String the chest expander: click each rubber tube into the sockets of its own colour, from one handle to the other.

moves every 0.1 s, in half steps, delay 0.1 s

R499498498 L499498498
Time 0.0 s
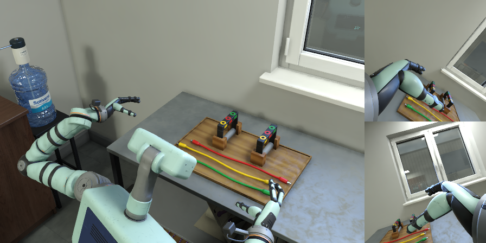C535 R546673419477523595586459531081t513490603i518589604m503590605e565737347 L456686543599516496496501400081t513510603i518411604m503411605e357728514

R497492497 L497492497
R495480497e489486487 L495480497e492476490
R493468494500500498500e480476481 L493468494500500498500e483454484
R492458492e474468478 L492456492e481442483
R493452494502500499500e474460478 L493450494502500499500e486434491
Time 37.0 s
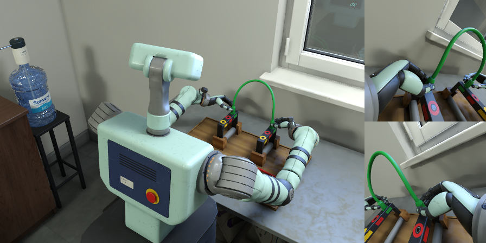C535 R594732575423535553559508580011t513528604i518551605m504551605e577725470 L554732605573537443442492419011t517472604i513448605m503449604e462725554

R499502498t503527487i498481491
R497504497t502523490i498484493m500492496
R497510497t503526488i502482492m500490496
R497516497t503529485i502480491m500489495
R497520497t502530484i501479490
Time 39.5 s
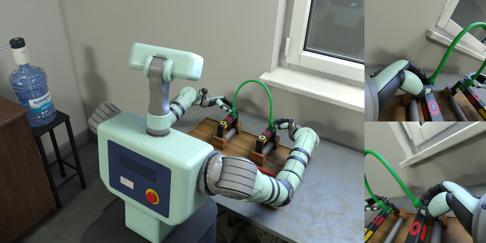C535 R595733575423535553559508580010t514529603i519552605m504551604e576726470 L554734605573537443442491419016t516475605i513446605m502447604e462725554

Rt499492501i499507500 L499496498t498505500i501496500
Rt499495501i499506500m500504501 Li502497501m501497501
Ri499502501 Lt497501501i504499501
R503496495t499497501i500502501m500503501 L496494499t498504500i503497500m501497500
R517488481497500497500t500496500i500502500m500504500 L479488510503500503500i502497500m500497500
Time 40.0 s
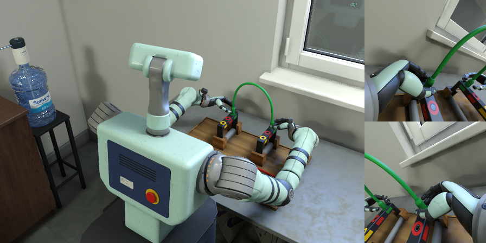C535 R594733575423535553559508581025t513521604i517559605m504558605e576726470 L553733605573537443442491419025t514480604i516442606m503442605e462725554

R530482468494500492500t500497500 L461482518506500508500i501497500
R529482464490502483500 L458482515513500513500
R521484462484502474500i500501500 L461484507522502521500
R516486458481502469500 L463486500525502524500
R514490458483502469500 L464490496525500524500
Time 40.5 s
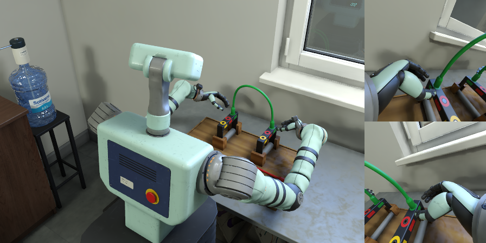C535 R601730567430552550561507579031t513518604i518561605m504562605e582724464 L544731609567553449442494419032t513483604i517439605m503439605e456725557

R510494459483502469500e516498475 L463494491527500527500
R506496458481502469500e514498476 L464496488527502527500
R502500455481502469500 L465500482525502524500
R498504456481502469500 L468502478525500524500
R496506456480502471500 L469506476525500526500e481508494
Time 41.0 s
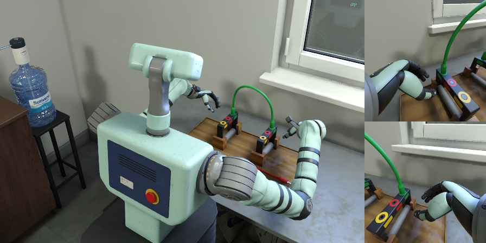C535 R604731555452578539565502576032t513517604i518561605m504562605e587724455 L534731607551579466443501418032t513483604i517439605m503439605e447726558

R494508455480502471500 L469510474523502526500
R492512457481502469500 L469512472523502526500
R487514458481502469500 L470514470525502526500
R487516458480502471500 L472518471525502526500
R485518460480502471500 L474520469525500524500
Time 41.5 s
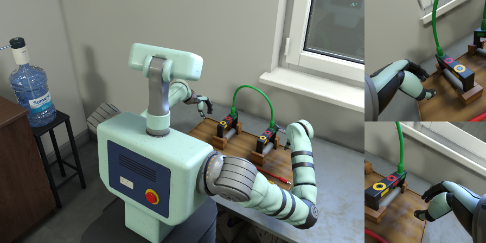C535 R603736542479595524567496574032t513517604i518561605m504562605e589724446 L525736600529595487441507419032t513483604i517439605m503439605e440729556

R484520461481502469500 L475522467525500524500
R484524463481502469500 L475524465525500526500
R481526465480502471500 L479526468525500526500
R481530467478504470500 L480528471525502526500
R482530471481504469500 L482532471525502526500
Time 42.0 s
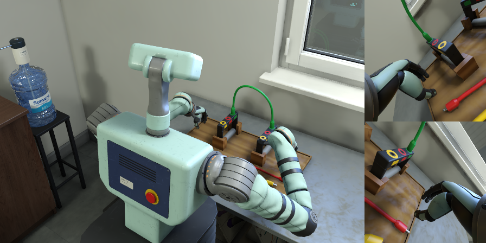C535 R600743531508600506567490574032t513517604i518561605m504562605e588727441 L517744592505599512439513422032t513483604i517439605m503439605e436733551

R481532475481502469500 L484532472523500524500
R482530479482502473500 L487528476522500521500
R485524486487502478500 L490524481518500519500
R492512492493502488500 L494514488510500511500
hold
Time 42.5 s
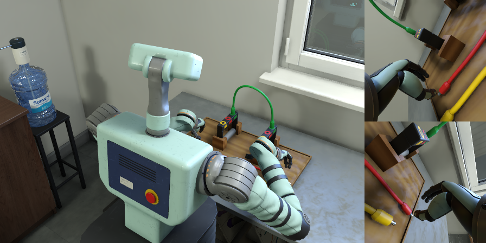C535 R596752525532594490565485574032t513517604i518561605m504562605e583731441 L513752587486594531436515425032t513483604i517439605m503439605e434736547

hold
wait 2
R498498500
R500500500
hold
hold
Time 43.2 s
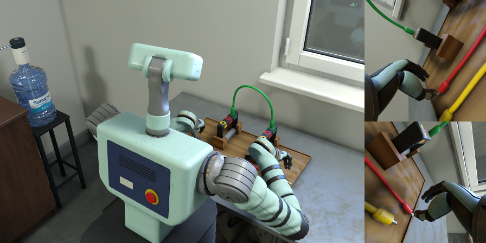C535 R596752525533594490566486574032t513517604i518561605m504562605e583732442 L513752587486594531436515425032t513483604i517439605m503439605e434737547

hold
R499516498 L499516498500500502500
R499536498500500498500 L499536498
R500542500 L500544500
R500540500t500503500i500498500m500498500 L500540500500502500500t500498500i500503500m500502500
R499532498m500499500 L499532498t500497500i500502500m500501500
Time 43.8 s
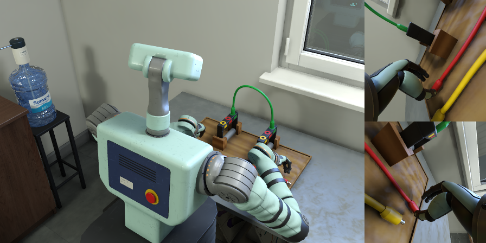C535 R597759526533594489566485574032t513517604i518561605m504562605e582732440 L513759587485594531436514425032t513483604i517439605m503439605e433737546

R499520498t500507499i500496500m500498500 L498522500t500493499i500505499m500502500
R499508498t499500500i501500500m499500500 L498510500t500500501i500501500m501500500
Rt501504499i500497499m500498499 Lt501496500i500504500m500502500
Rt501508498i500494498m500496499 Lt501492499i500506499m500503499
R501502502i499494499 Lm500504499
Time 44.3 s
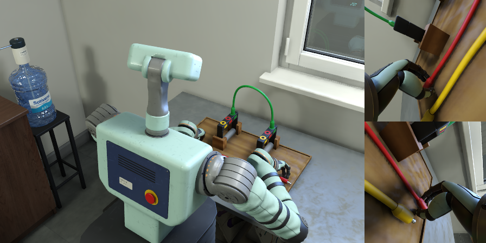C535 R596764525533594490566485574025t512522604i518559605m503560605e582733440 L513764587485594531435515425025t512479604i517442605m504440605e432737545

Rt502509498i500495499 Lt502489497i500507498m500505499
Rt502507499i500496500m500498500 Lt502491497i500506498m500504499
Ri500495499 Lt502492498i500506498
R499498498t502506499i500494499m500497500 Li500507498m500503500
Rt502507498i499492498m500496499
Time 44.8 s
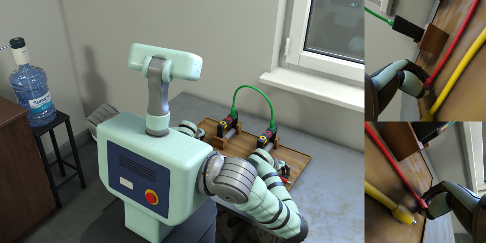C535 R597764526533594490566485574014t512529603i518554605m504556604e582733440 L513765587485594531435514425014t512472603i518447604m503445604e432737545

Lt502493498i499508498
Rt502507498 Lt502492498m500503499
Rt502508498
Ri500492498
hold
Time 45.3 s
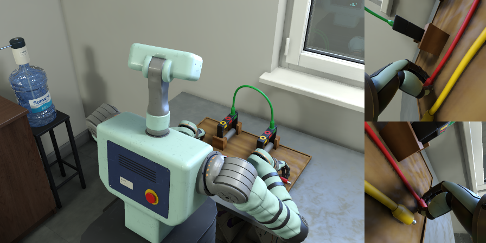C535 R597764526533594490565485574013t512529603i517554605m504555604e582733439 L513764587485594531435514425013t512473603i517448605m503446604e432737545

R500496500 L498496500
R500494500 L498494500e501496506
R499490498t501507499i500493498m500498500e507494504 L499490498t502493498i500507498e500496508
R499480498503498505500t501505499i500495498m500499500 L499480498497500495500t501495499i500505499m500501500
R500468498506498510500 L500468500492500490500
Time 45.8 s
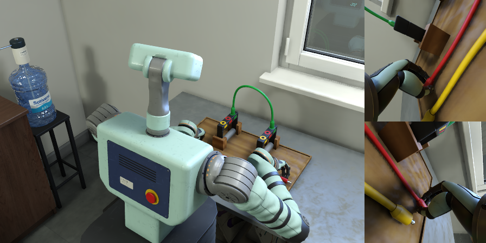C535 R596763526533594490565485574014t512528604i518553605m504554604e582732440 L513763587485594531435514425013t512473603i517448605m503447604e431737546

R500454500510498517500 L500454502487500485500
R500442502515498522500t501507498i500494499m500498500 L500442502482500481500i500506499m500502500
R501436504517496524500 L501438502478502479500
R500436508518496527500 L505436505479502475500e500486516
R499440512520496527500 L509438506479500475500t500493499i500506498m500503499e502486519
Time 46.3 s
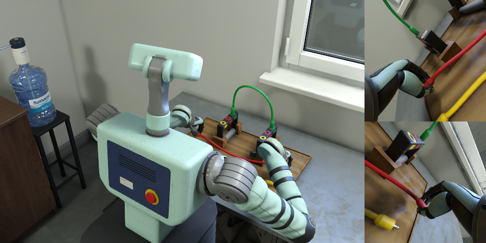C535 R596751527517599501566488574014t512528604i518553605m504554605e586730437 L514751587500598517437513424014t512474603i517448605m503447605e430736548

R499442514518496527500 L511444507477500476500
R498448518518496529500 L515448508477500476500
R497452522520496529500 L517450508477502474500t501491498i500506498
R497456524520496527500 L517456508477502474500
R494458525520496527500 L519460508477500474500
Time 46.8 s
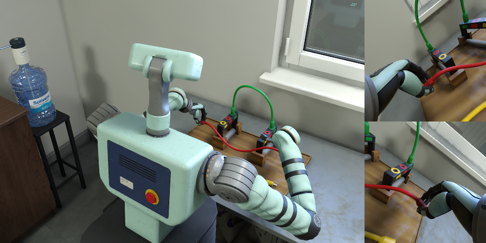C535 R595735533487597522566492575014t512528604i518553605m504554605e589726438 L519735589526596493439511422013t511474604i518449605m503447605e432732552

R493464529520496527500 L523464507477500474500
R493468531520498527500 L525470508477502474500
R494472534518496529500 L526474510479502475500
R494476536518496529500t501508498i499493498m500497499 L526476510479500475500
R492482535520496527500 L528480511477500474500
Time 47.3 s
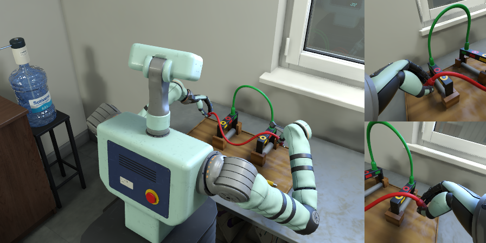C535 R593727543461584537564496577014t512528604i518553605m504554605e589726442 L527727591547584473440508420013t511474604i518449605m503447605e436731554

R491486537520498527500t502509497 L530484511477500474500
R491490539520498527500t502508498i500494498m500498499 L531490509477500474500
R490492541520496527500 L533494510477500476500
R488498542520496527500t502510497i500493497m500497499 L535498510479502477500
R490502543520498527500t502512496i499492497 L535502510479500475500
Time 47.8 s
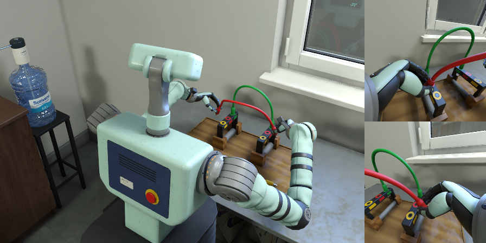C535 R590724555439562549562499579013t512527604i518552605m504554605e585728449 L537724594564562455441503419013t511474604i518449605m503447605e443731553

R490504543518498527500 L533506510479500475500t503489497i499507498m501504499e539508482
R489508540519496525500 L533508510479500477500t503488496i499508497
R490510535515498522500 L529508507482500479500t503489497i499507498
R492508525510500517500 L521506505487500485500t502491498m500503499
R495502513506500508500t502508498i500494499m500498500 L510502500494498492500t501492498i500506498
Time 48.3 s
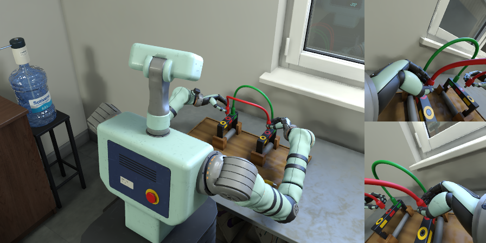C535 R587726566426537555560500580013t512528604i517552605m503554605e578731458 L547726596574537444440500420013t512474604i517449605m504447605e452732550

L500498498499498498500
hold
hold
hold
hold
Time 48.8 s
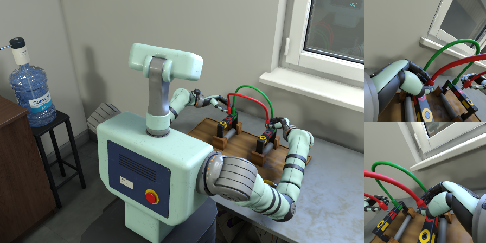C535 R587726567425535556560500580013t512528604i518553605m503554606e576732459 L547726597576535444441500419013t512474604i518449605m504447605e454733549

hold
hold
hold
hold
hold
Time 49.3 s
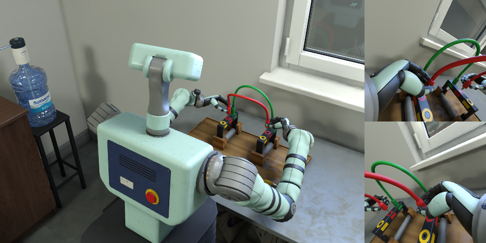C535 R587726567425535556560500580013t512528604i518553605m503554606e576732459 L547726597576535444441500419013t512474604i518449605m504447605e454733549

hold
hold
hold
R500500498499500504500 L499500498496500501500
R503502497497500505500 L498502500489500502500
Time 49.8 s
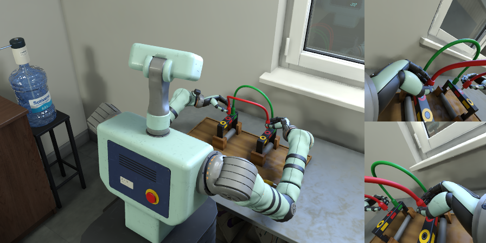C535 R587726567425535556560500580013t512528604i518553605m503554606e576732459 L547726597576534444441499419013t512474604i518449605m504447605e454733549

R503504497497500503500 L498502501489500504500
R501504496497500503500 L498504500491500504500
R499504496 L499506498
R499506498 L498506500
R499508498 L498508500
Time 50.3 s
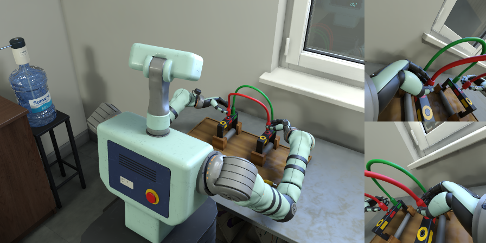C535 R588728567424533555560504580013t512528604i518553605m503554606e577732459 L547728597575532442441492420013t512474604i518449605m504447605e453732550

R499510498 L499508498
hold
L499500498
Ri500493497 Lt502490497m500504498
Rt501510497i499492497m500497498 Lt502489497i499507498
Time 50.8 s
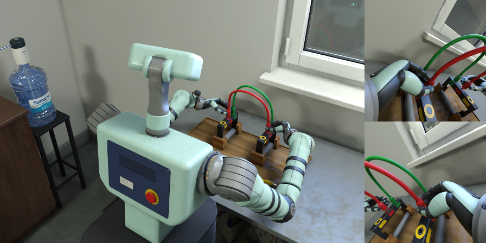C535 R588730567424533555560504580013t512528604i518553605m503554606e576732459 L547730597575532442441492420013t512474604i518449605m504447605e454732549

Rt501511496i499491496m500496498 Lt502487496i499508497
Ri499491497
hold
hold
hold
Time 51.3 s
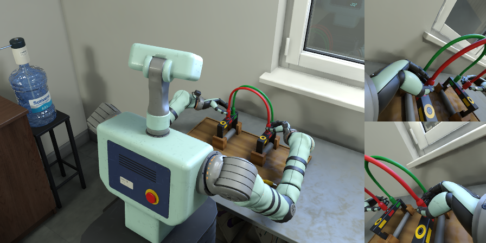C535 R588730567424533555560504580013t512528604i517552605m503554605e576732459 L547730597575532442441492420013t512473604i517449605m504448605e454732549

hold
hold
hold
R498498500
R498500500t502519493i500486495m500494498 L499500498t502480492i499513495m500507497
Rt503528488i499481492m501491497 Lt503472487i499519492m500510495
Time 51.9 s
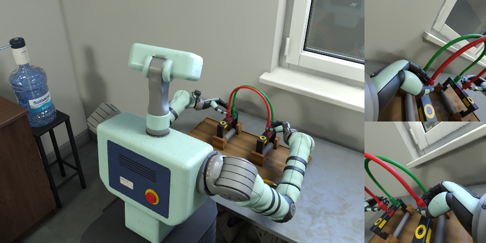C535 R588730567424533555560504580013t512528604i517552605m503554605e576732459 L547730597575532442441492420013t512473604i517449605m504448605e454732549

R498502500t503528487i499480492 L499504498t504471486i499520491m500511495
R498508500i499480491m500491496 L499510498
R498516500 L499516498t504472487
R500522500 L500520498i495520491
R500524500 L502522499
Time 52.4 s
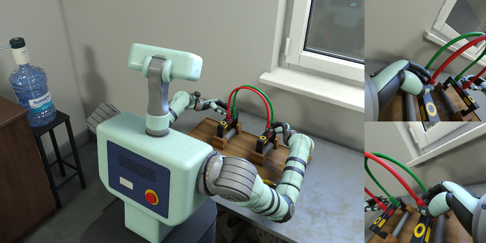C535 R588732567424533555560504580011t512529604i519552605m503553605e575732459 L547732597575532442441492420011t514472604i523450605m503448604e454733549

R498524500 L502524499
R498526501t502528486i496481492m501491497 L502526499
R500522502
R500514502 L502514499
R500504502 L502504499
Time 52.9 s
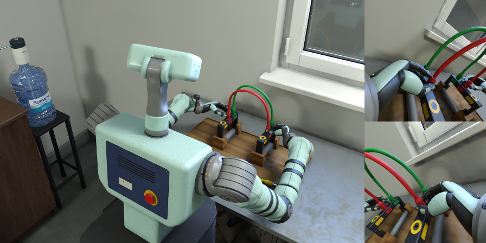C535 R588734567424533556560503580011t517530603i517553605m504553604e574733460 L547734597575531442441493420011t517472604i523449605m503448604e454733548

R498492501 L502492499
R498488501 L502488499
R498484500 L501484496t501471486i494519491m501510496
hold
hold
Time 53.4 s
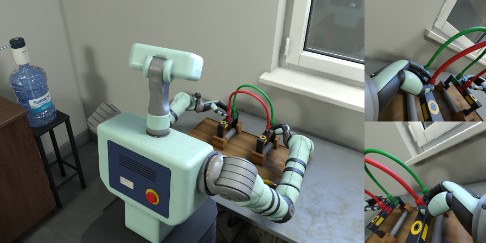C535 R588733567424534555560504580011t515530603i515553605m504553605e575733459 L547733597575532442441492420011t514472604i521449605m503448604e454733549

Rt502524489i502482493m500492497 Lt504478491i499516493m501508497
Rt503527486i502480491m500491496 Lt505479491
R498496500 Lt506476489i501518492
Lt506473487i500520491m500509496
Lt505472486m500510496
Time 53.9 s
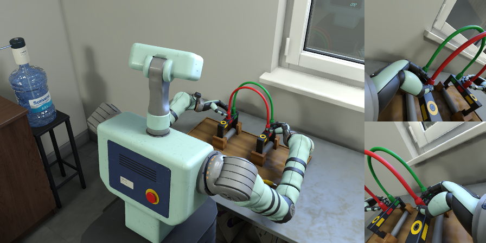C535 R588732567424534555560504580011t516529604i522552605m504553605e575733459 L547732597575532442441492420011t512472604i517449605m503448604e453733549

hold
Lt505472486
Rt503529486i491481492
hold
Rt504530485i491480491
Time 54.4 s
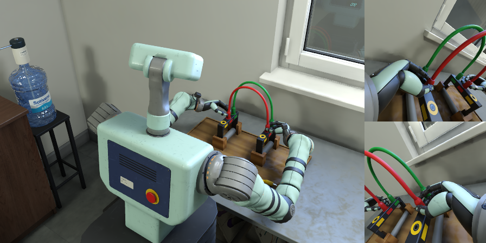C535 R588732567424534555560505580011t516528604i525550605m504552604e576732459 L547732597575532442441492420011t513472604i518449605m503448604e453733549

R499496498
hold
hold
R499502498 L499498498
R499508498t504523490i496483492m501494497 L499500498t505478491i499516494m501507497
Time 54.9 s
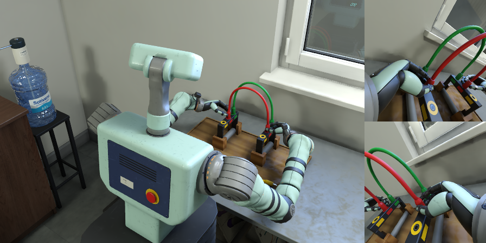C535 R588732567424533555560504580011t516528604i521551605m503552604e575732459 L547732597575532442441492420011t513472604i518449605m503448604e453733549

Rt501508497i498495498m500498499 L499500498t502492498i500505498m500503499
Rt500499500i500501500m500501500 Lt500501500i500499500m500499500
Ri500501500m500501500 L499498498t500501500i500499500
Rt500498500i501501500m500502500 Lt500501500i500498500m500498500
Rt500498500i500502500m500503500 Lt500502500i500498500m500497500
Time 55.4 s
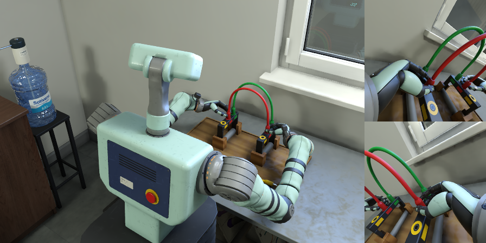C535 R588734567424533555560504580014t516527604i521553605m503553604e575733459 L547733597575532442441492420014t513474604i518447605m503447605e453733549

Rt500494500i500504500m500506500 Lt500505500i500495500m500494501
Rt498494500i498504500m500505501 Lt500506500i500496500
Rt498496501i497503500 Lt500504500m501497500
Ri497501500m500500501 Lm501500500
R501496496t498497500i498503500m500502500 L496496501t500502500i500498500m501499500
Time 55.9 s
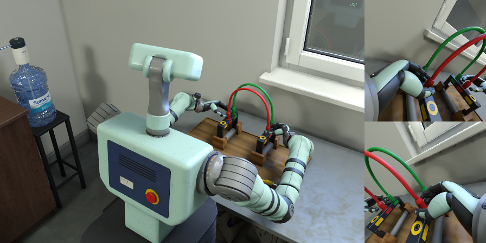C535 R588734567424533555560504580024t515521604i521557605m504559605e575733459 L547733597575532442441492420024t512479604i518442606m503441605e453733549

R514490483499500498500t499497500i499503500m500502500 L479490510501500502500t500503500i500497500m500497500
R526484469497500493500 L461484518507500506500i500497500
R525484465491500484500 L455484516513500513500
R518484467487500474500m500501500 L458486511517498523500e474490516
R512488468484498470500e523486483 L460488505521498525500
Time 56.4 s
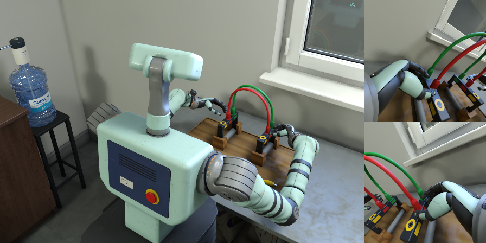C535 R592732563425538554560503580031t513518605i518561606m503561605e579732455 L542731600574537443441493419030t512482604i518439606m503439605e448732551

R508490467484498470500 L461490499523498526500
R504492466484500472500 L460494497523498526500
R502496464484500472500 L460496495522500528500
R498498465484498472500 L461498491520500527500
R494500466484498470500 L460502489521498525500
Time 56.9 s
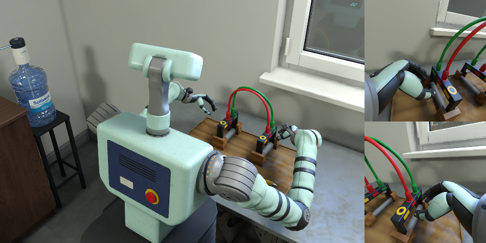C535 R595731552441567546560498580031t513517605i518561606m503562605e585729447 L529731601561567457445496417031t512482604i518439606m503438605e439730555

R490502465484500470500 L460504485523498526500
R486504462482500471500 L461504483523498526500
R486506464482500471500 L461508481520500527500
R483510465484498472500 L464510479520500527500e482502498
R481512465484498472500 L466514478521498525500
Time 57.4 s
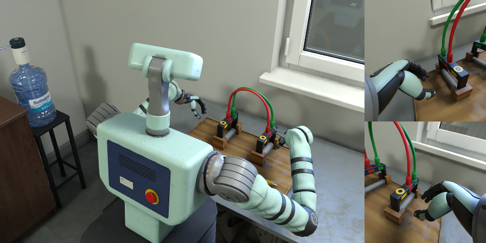C535 R593734542464587533559494580032t513517605i518561606m503562605e588726441 L518733598542587475447501415031t512482604i518439606m503438605e430729555

R479514466482498471500 L467516476521498525500
R479516468483500469500 L467518474522498528500
R479518468484500470500e491508496 L469520474522498528500
R479520468484498472500 L471520475520498527500
R478524470484500472500 L473522473520498527500
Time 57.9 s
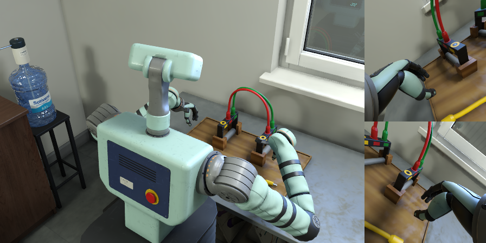C535 R589739533491598518556490582032t513517605i518561606m503562605e588727437 L508739592519598496448506415031t512482604i518439606m503438605e424731553

R478526472482500471500 L477526474520500527500
R477526474482500471500 L477528474520498527500
R479528477484500470500 L479528475521498525500
R480530479484500472500 L483528476521498525500
R481526483485500474500 L488528479519498523500
